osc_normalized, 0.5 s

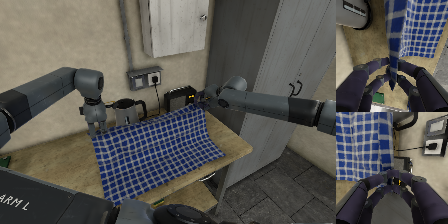R 828 308 251, 49 58 -65, 41 50 76, 0, tips 22 -5 176, 22 7 177, -22 9 177, -22 -9 176. L 437 707 251, 2 21 -98, -69 -70 -17, 0, tips 22 6 177, 22 -13 176, -22 -8 176, -22 6 177. Camera 3 223 748, 78 26 -57, 31 -95 -2

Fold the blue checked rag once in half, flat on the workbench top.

[-0.017, -0.005, -0.124, -0.012, 0.027, 0.000, 1.00, 0.000, 0.000, 0.000, 0.000, 0.000, 0.000, 0.000, 0.000, 0.000, 0.000, 0.000, 0.000, -0.012, 0.006, -0.054, 0.023, -0.006, 0.000, 1.00, 0.000, 0.000, 0.000, 0.000, 0.000, 0.000, 0.000, 0.000, 0.000, 0.000, 0.000, 0.000]
